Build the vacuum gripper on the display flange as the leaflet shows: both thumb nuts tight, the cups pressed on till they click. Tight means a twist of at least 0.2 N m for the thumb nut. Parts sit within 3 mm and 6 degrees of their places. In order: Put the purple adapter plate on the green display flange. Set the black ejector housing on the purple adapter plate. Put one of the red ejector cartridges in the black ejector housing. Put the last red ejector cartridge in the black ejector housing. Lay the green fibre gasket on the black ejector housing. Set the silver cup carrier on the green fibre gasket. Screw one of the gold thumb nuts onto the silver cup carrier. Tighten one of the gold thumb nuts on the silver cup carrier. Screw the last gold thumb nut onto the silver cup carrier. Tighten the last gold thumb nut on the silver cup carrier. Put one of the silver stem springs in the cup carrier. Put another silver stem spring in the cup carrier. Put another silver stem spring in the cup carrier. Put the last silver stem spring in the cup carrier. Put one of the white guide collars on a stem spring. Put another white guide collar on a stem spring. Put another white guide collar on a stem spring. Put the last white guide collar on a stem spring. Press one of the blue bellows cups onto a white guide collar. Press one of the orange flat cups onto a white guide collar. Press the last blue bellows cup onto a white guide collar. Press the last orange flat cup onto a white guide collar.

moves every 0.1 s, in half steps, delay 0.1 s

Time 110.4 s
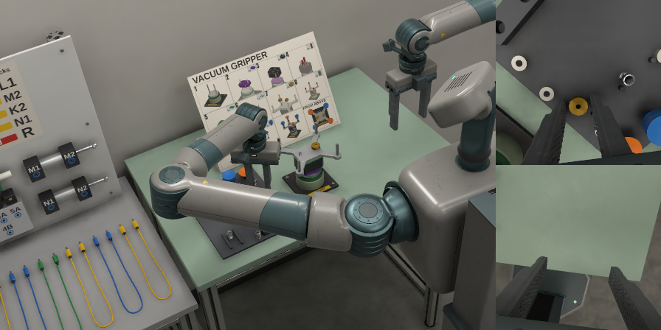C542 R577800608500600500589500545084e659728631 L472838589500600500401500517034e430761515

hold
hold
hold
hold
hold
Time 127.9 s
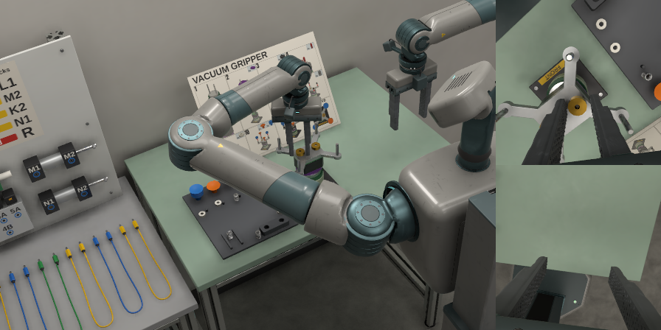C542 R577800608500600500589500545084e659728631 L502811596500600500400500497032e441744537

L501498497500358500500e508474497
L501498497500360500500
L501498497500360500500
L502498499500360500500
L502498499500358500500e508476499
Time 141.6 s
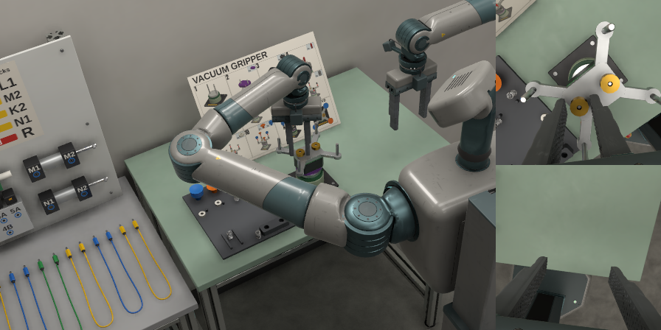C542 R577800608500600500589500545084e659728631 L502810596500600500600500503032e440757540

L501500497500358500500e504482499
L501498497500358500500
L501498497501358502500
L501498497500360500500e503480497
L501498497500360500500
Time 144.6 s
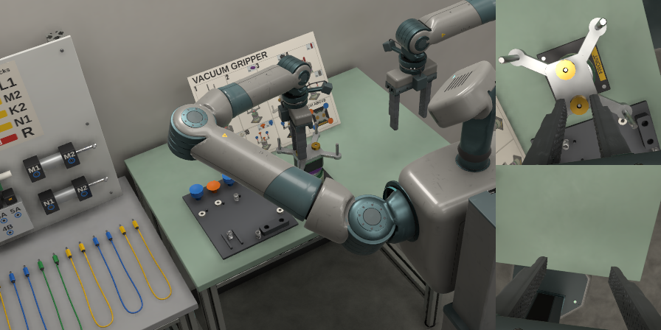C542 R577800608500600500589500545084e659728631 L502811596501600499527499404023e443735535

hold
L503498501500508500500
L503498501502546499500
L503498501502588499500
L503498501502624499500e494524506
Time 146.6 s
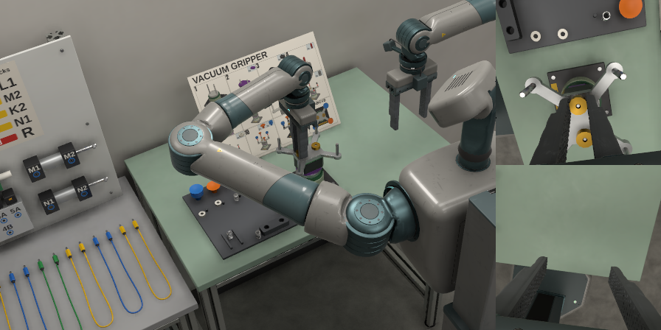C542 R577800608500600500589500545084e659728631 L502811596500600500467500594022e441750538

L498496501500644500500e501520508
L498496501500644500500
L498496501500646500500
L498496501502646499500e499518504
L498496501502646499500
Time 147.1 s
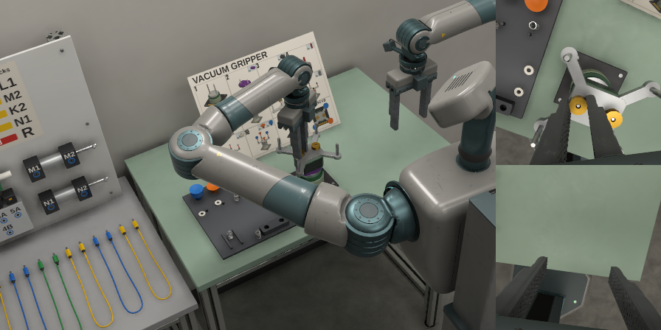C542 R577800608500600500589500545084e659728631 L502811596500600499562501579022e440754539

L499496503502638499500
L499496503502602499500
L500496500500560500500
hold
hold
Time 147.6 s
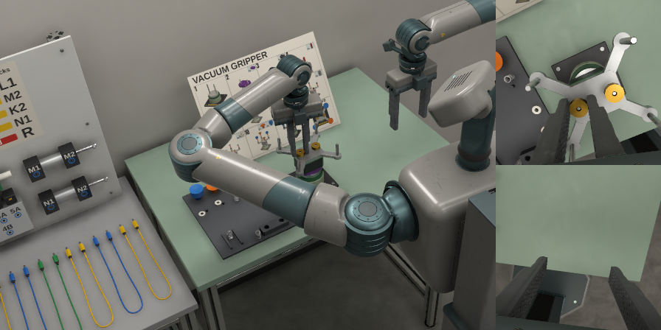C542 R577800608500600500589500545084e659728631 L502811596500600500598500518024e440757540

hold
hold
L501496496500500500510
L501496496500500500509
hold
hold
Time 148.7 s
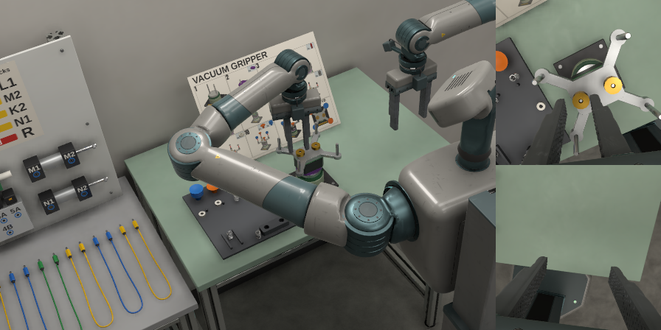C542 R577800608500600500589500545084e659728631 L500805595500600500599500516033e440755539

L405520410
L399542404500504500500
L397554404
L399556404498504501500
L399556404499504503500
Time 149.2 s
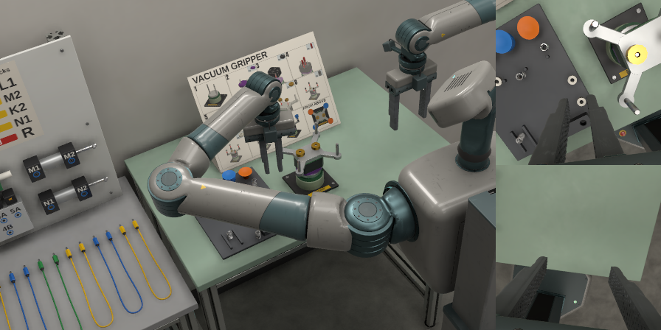C542 R577800608500600500589500545084e659728631 L481810577501600500599499513024e430759515

L401554403
L399554404501504502500
L402554405
L402552407500504500500
L418552421
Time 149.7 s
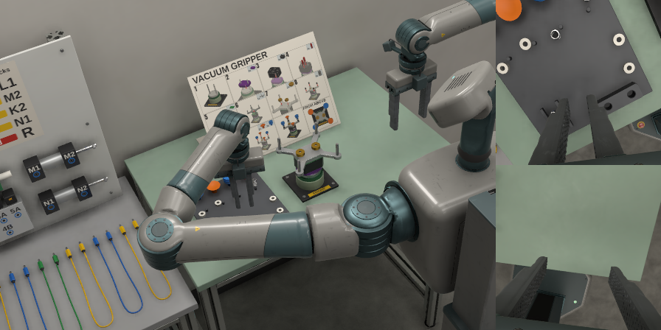C542 R577800608500600500589500545084e659728631 L461822558500600500599500510024e426768485

L442552442
L467544467
L487528486
hold
L501502497
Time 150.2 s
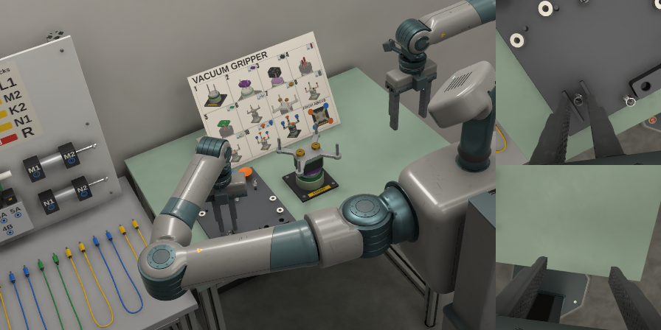C542 R577800608500600500589500545084e659728631 L451831549501600500600499509024e428770468

hold
hold
hold
hold
L502512499
L502524499
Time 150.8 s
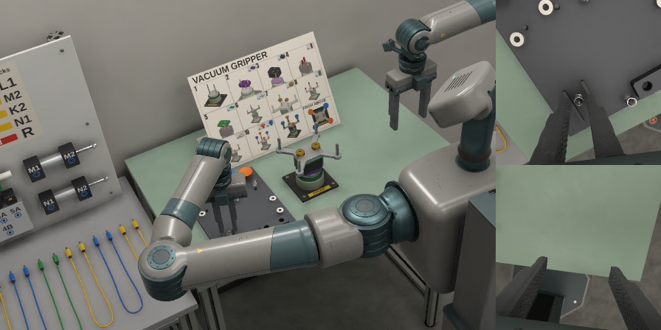C542 R577800608500600500589500545084e659728631 L451831549500600500600500509024e428771467

L501532497
L501530497
L501520497
hold
hold
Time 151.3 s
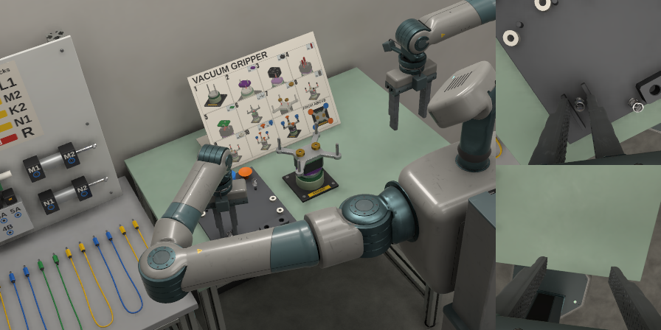C542 R577800608500600500589500545084e659728631 L450837549500600500600500509024e428772467

hold
L502498499500502500476
hold
hold
hold
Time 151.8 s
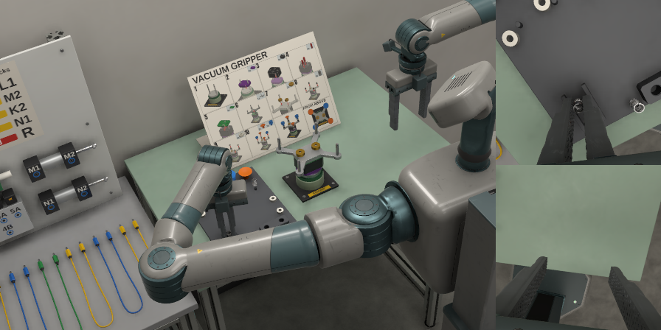C542 R577800608500600500589500545084e659728631 L450837549500600500600500509013e428772467

L504492501
L508472506
L518448515
Re498502501 L542436541e489482565
L567434566
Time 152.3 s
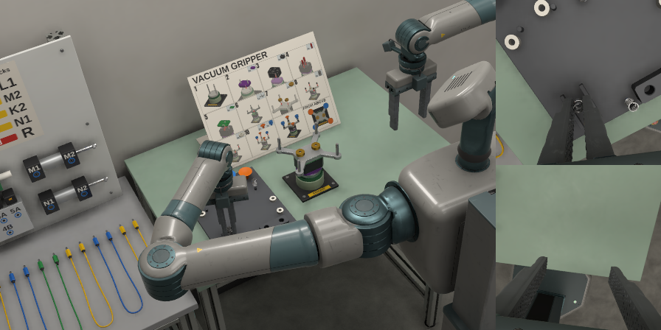C542 R577800608500600500589500545084e659728631 L452833550500600500600499509013e428771468

L585436587
L594438594
L597438596
L597440596
L598440595e521464652
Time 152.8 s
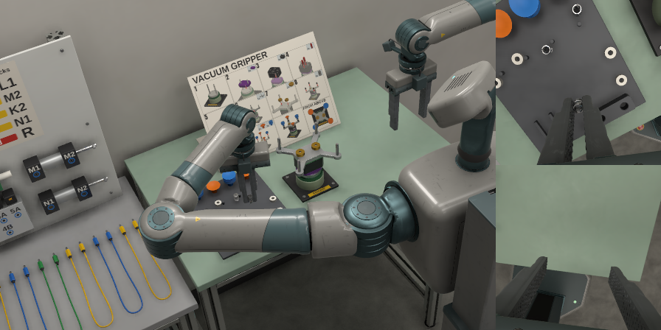C542 R577800608500600500589500545084e659728631 L468820568500600500600500509013e426767492

L597440598e531456650
L597438598
L597438596
L597440596
L597440596
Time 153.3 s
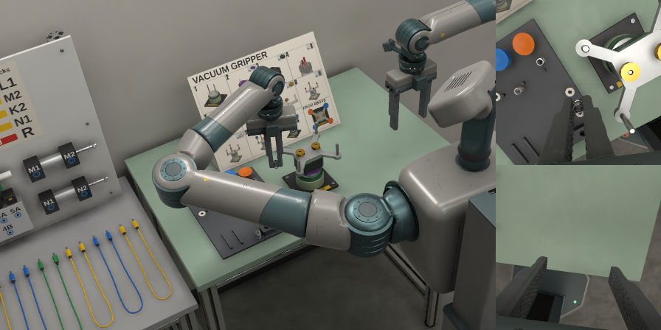C542 R577800608500600500589500545084e659728631 L487809587500600499600500509013e432759522

L597440596
L597440596e579454623
L596440594e582438607
L590446588e583430592
L571464571e568446569
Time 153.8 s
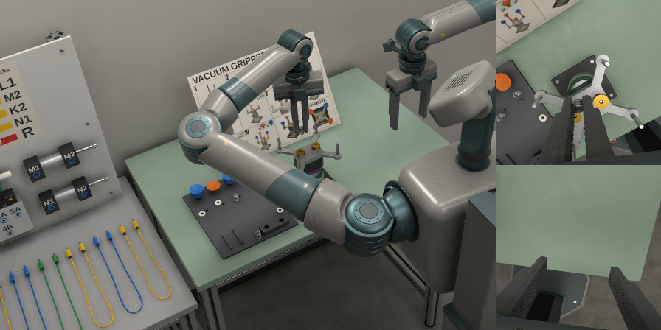C542 R577800608500600500589500545084e659728631 L506797607500600499600500509013e446750547

L550484548
L529498528
hold
hold
hold
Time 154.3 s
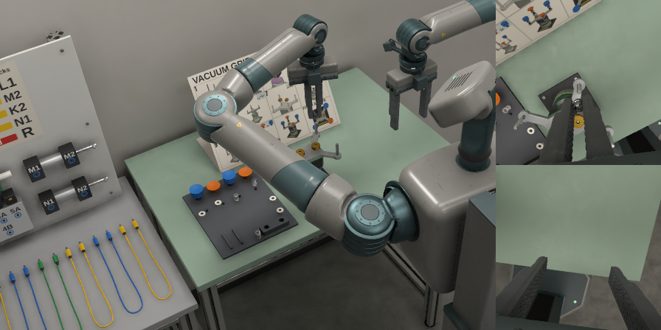C542 R577800608500600500589500545084e659728631 L514794616500600500600500509013e455743557

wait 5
L501500496
hold
hold
hold
L501506508
L501514516501500502500
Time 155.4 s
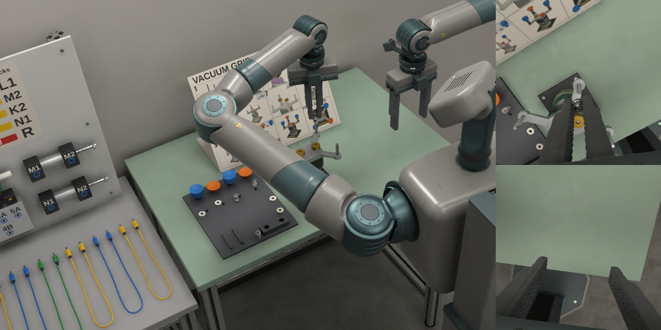C542 R577800608500600500589500545084e659728631 L514795615500600500600500509013e455743556

L503520516
L503520509
L501516502
L499518498
L499526498
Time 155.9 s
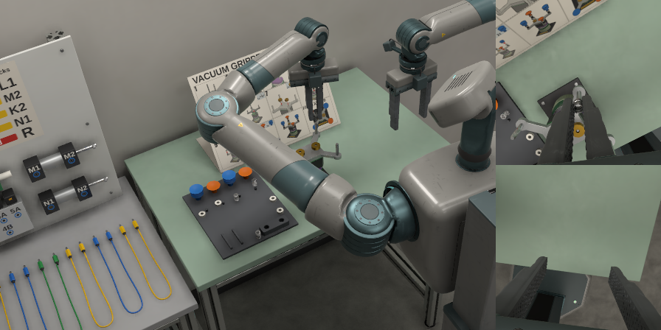C542 R577800608500600500589500545084e659728631 L515798618500600500600500509013e456745558

L501538497
L501546497
L499550498
L499540498
L499530498
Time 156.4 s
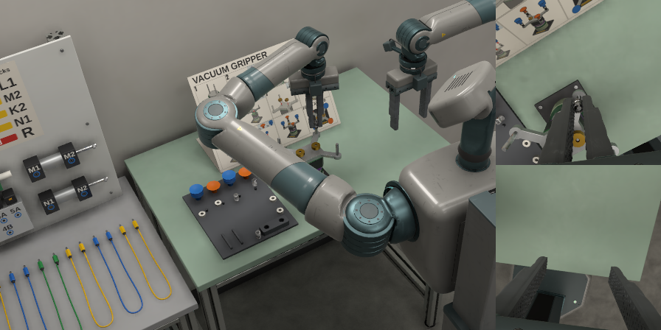C542 R577800608500600500589500545084e659728631 L514805618500600500600500509013e455749559

L499516498
hold
hold
hold
L499500498500500500510
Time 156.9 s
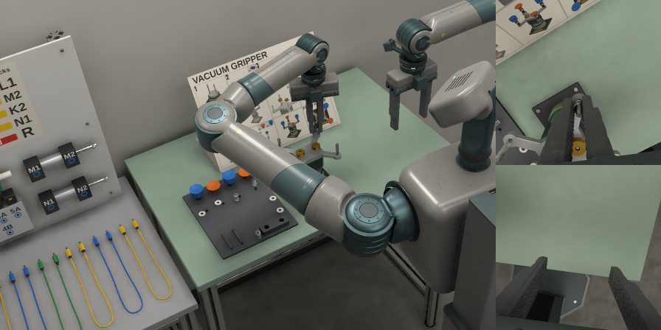C542 R577800608500600500589500545084e659728631 L514809618500600500600500509013e454752559

L499500498500500500509
L501498497
hold
L503492497
L501470497e507480502
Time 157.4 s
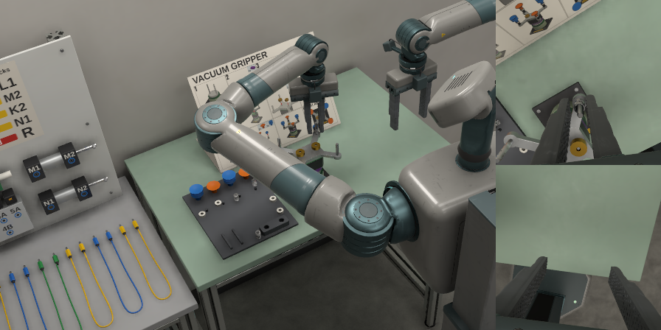C542 R577800608500600500589500545084e659728631 L514810618500600500600500509022e454752559

L499442498e508466499
L489406493e507448491
L475388483e499444479
L444402466e479456457
L415434449500498500503e456478435
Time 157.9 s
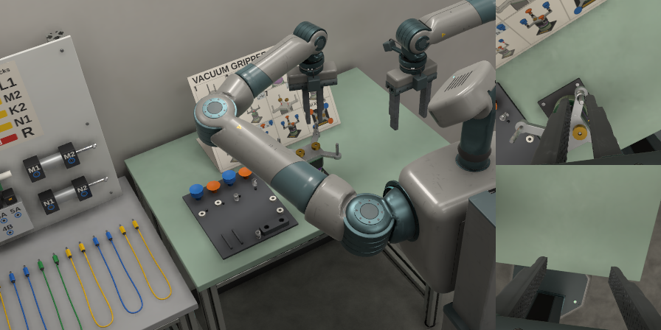C542 R577800608500600500589500545084e659728631 L513798617500600500600500509022e455745557

L394478437e437506416
L384514432e429526406
L380538429
L380548429
L381550431
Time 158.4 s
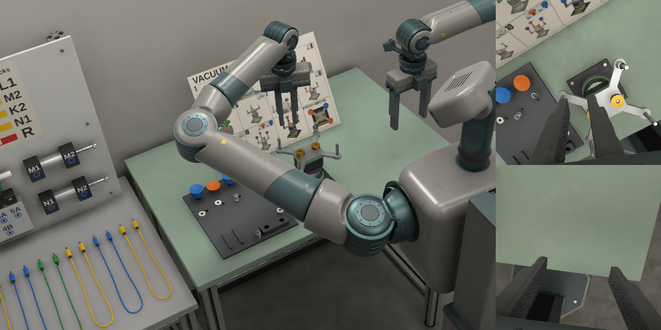C542 R577800608500600500589500545084e659728631 L493793606500600500600500509025e443745540

L384550432
L384554432e454544397
L386560434
L396574439
L410590447
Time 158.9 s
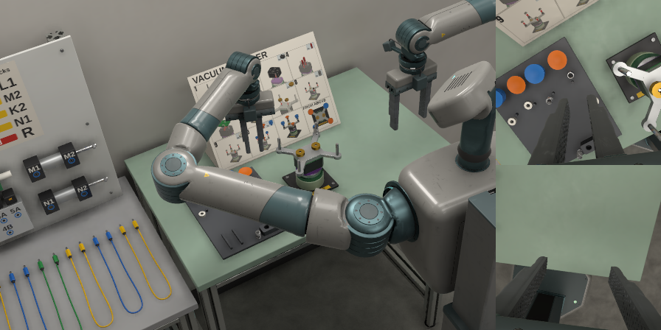C542 R577800608500600500589500545084e659728631 L469804593500600500600500509025e432755518

R502500499 L431608458
L452614470
L473604482e493540475
L489582491e496530489
L499550496e499516498
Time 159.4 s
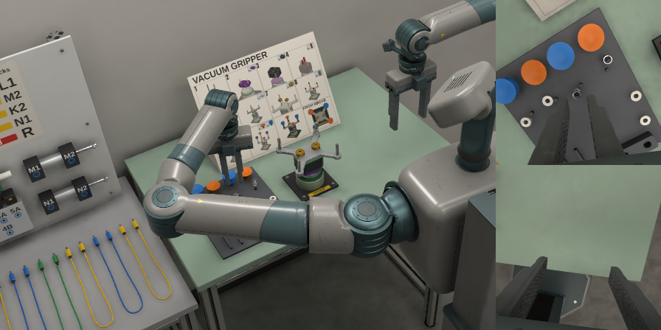C542 R577800608500600500589500545084e659728631 L455824585500600500600500509025e427765505

Le499508498
hold
hold
hold
hold
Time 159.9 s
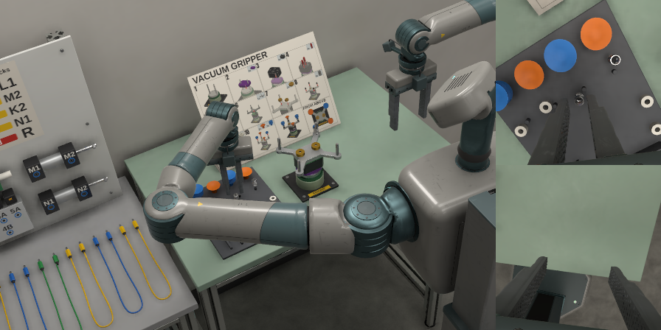C542 R577800608500600500589500545084e659728631 L454831584500600500600500509025e427767504

hold
hold
hold
L503496501
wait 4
L503506497
L501516497
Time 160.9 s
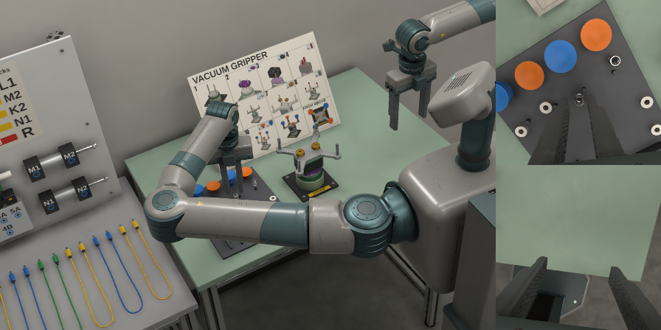C542 R577800608500600500589500545084e659728631 L454831585500600500600500509025e427767504

L501524497
L501528497
L504524499
L504518499
L502510499
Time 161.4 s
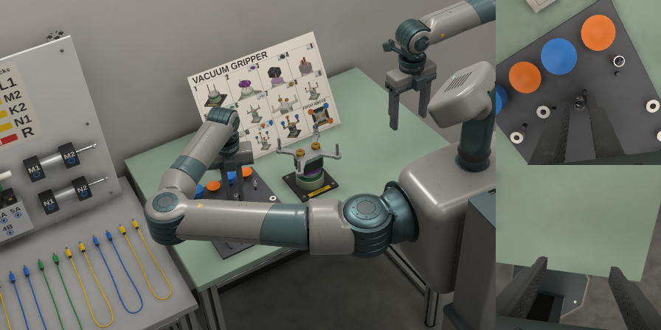C542 R577800608500600500589500545084e659728631 L454836584500600500600500509025e427769504

L502504499
hold
hold
L502498499500500500475
hold
hold
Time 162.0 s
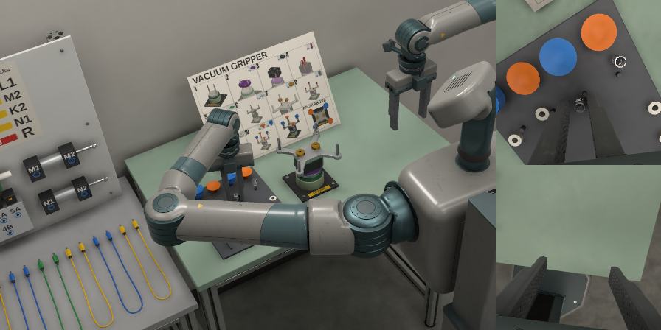C542 R577800608500600500589500545084e659728631 L454837584500600500600500509014e427770504

hold
L510484499
L522464501
L544438504
L570420507
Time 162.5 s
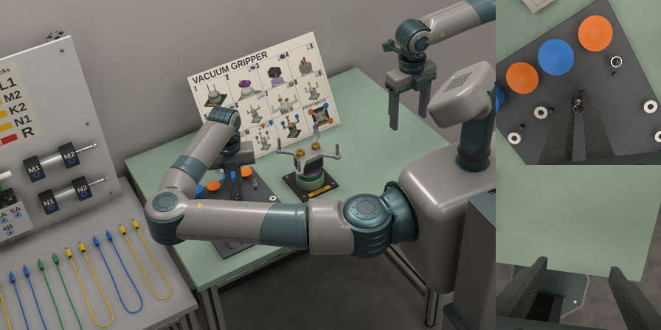C542 R577800608500600500589500545084e659728631 L456834585500600500600500509013e427769504

L592408510e513456557
L604402513
L610404511
L614408511
L618414512
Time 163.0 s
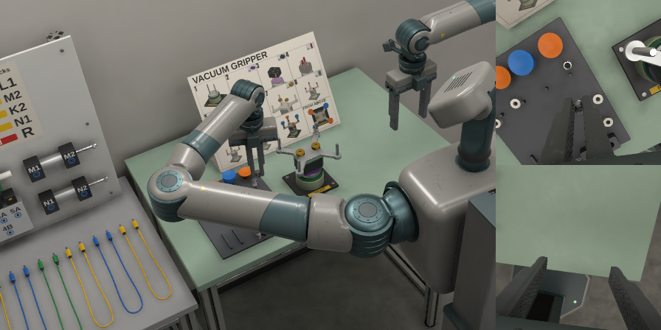C542 R577800608500600500589500545084e659728631 L474817587500600500600500509013e430761514

L625420514
L629428512e545444594
L632434514e552442596
L634442513e559442596
L632448514e562448595
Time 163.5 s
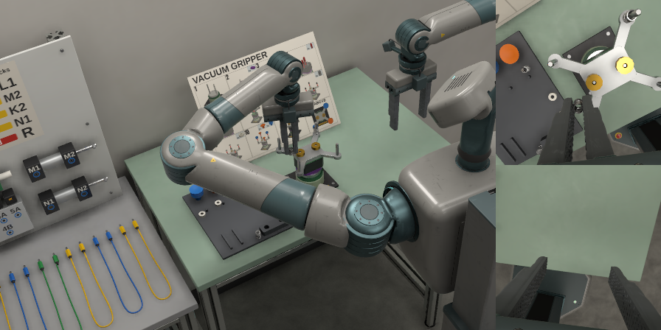C542 R577800608500600500589500545084e659728631 L499802590499600500600501509013e437750531

L618458512e561456585
L596468509e553466568
L565478505
L537488502
L516494499
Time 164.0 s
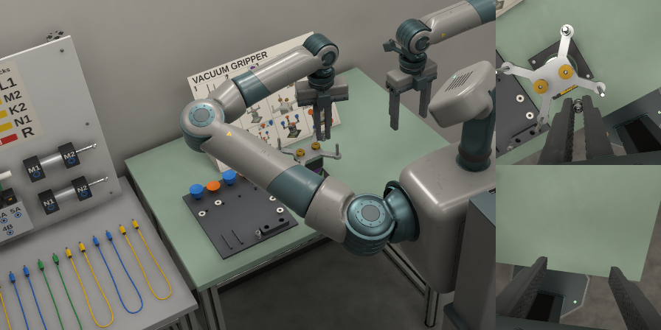C542 R577800608500600500589500545084e659728631 L519795592499600500600501509013e448741547

hold
hold
L502498499
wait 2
L522500501
L539504501
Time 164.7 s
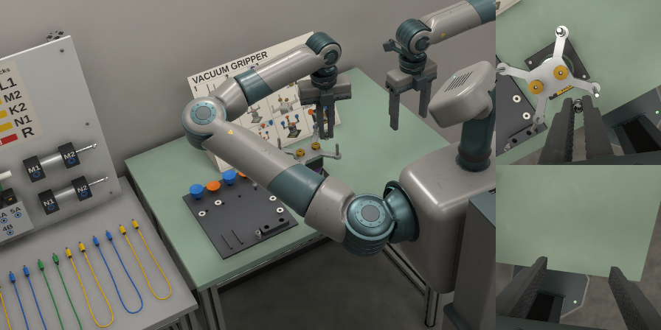C542 R577800608500600500589500545084e659728631 L520794593500600500600500509013e449740548

L546510503
L537514504
L522518503
L510518499
L503518497
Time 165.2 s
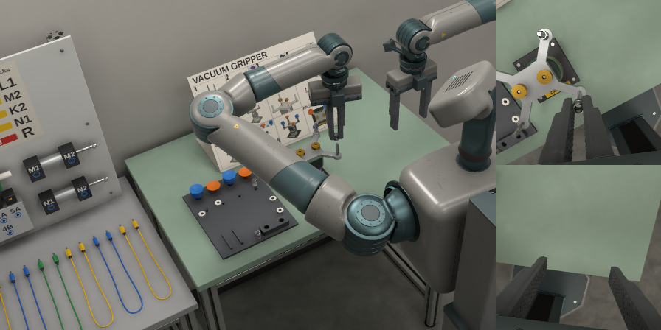C542 R577800608500600500589500545084e659728631 L527797594500600500600500509013e453740553

L501518497
L501528497
L502538499
L501546497e498522505
L499548498e498524505
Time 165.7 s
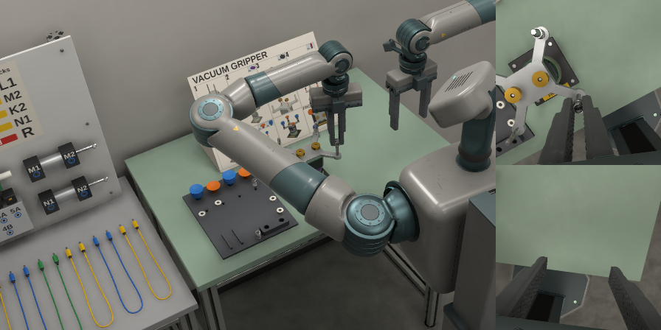C542 R577800608500600500589500545084e659728631 L527802594500600500600500509013e453744554

L499538498
L502528499
L502516499
L499508498
hold
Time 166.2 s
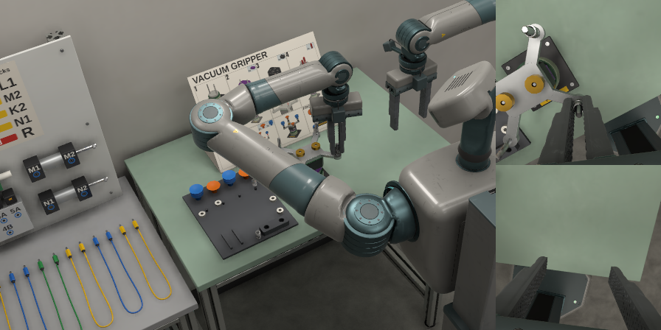C542 R577800608500600500589500545084e659728631 L527809594500600500600500509013e452747555

hold
hold
L499500498500500500510
L501500497500500500509
hold
L501498497
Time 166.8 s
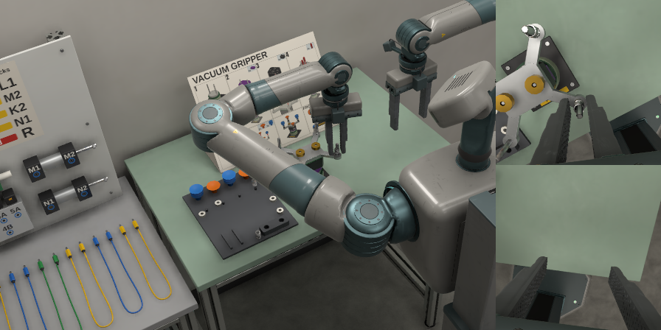C542 R577800608500600500589500545084e659728631 L527810594500600500600500509022e452748555

L501482497
L502456499
L499422498
L494390496
L482378489500494500500e503434472
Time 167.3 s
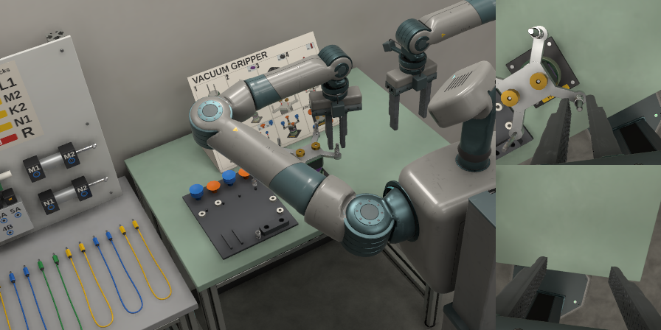C542 R577800608500600500589500545084e659728631 L527803594500600500600500509022e452745554

L460386482501486502500
L436426474501468502500
L414482466500446500500
L399534465500430500503
L390570470500426500500e434546413
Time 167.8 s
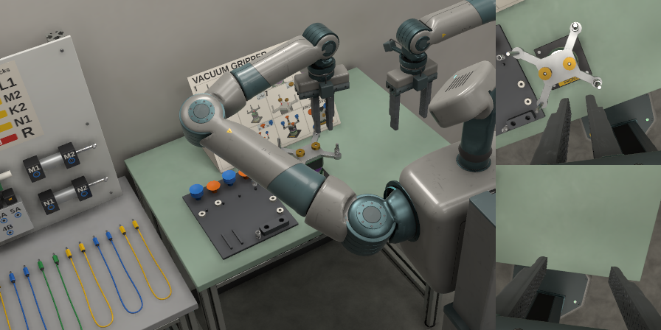C542 R578800608500600500589500545084e659728631 L516787590500600500596500528022e449735545

L388584482500428500500e440554417
L387588497500432500500e446560423
L388586511500436500500e457560437
L388586524501438502500e466558450
L387582535499438503500e474550462
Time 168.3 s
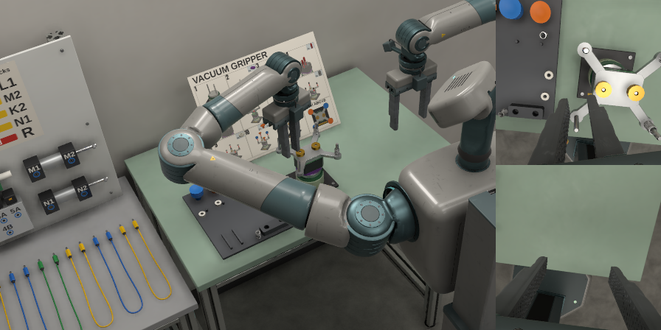C542 R577800608500600500589500545084e659728631 L494804588501600500571500570025e437746528

L387582541501438502500
L394582543501440502500
L406588541501446502500
L428588531501458502500
L456580519
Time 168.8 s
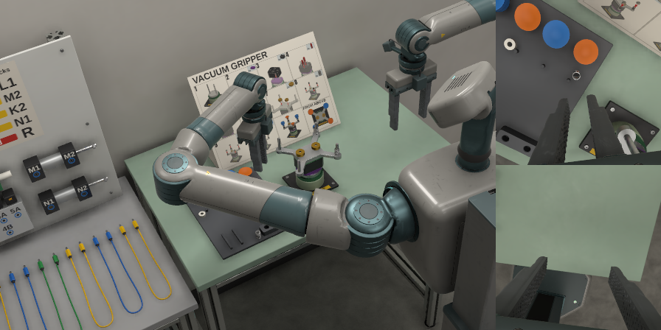C542 R577800608500600500589500545084e659728631 L472821596501600499537501593025e432756522

L480560509
L497534503
hold
L502502499
hold
